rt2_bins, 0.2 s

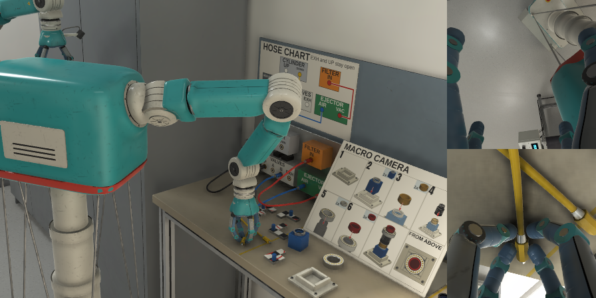R 149 -489 13, -12 -9 -99, -73 -67 15, 20, tips 0 -15 121, 16 0 123, 0 18 124, -16 0 124. L 239 180 428, 0 -1 -100, 0 -100 1, 126, tips 0 73 123, 73 0 123, 0 -73 123, -73 0 123. Camera -1181 -843 835, 88 28 -37, 32 -95 3

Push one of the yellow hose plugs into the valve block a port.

0 128 128 128 128 128 128 213 128 129 128 126 128 128 128 129 128 126 128 128 128 128 128 128 128 128 0 128 128 128 128 128 128 128 128 128 128 128 128
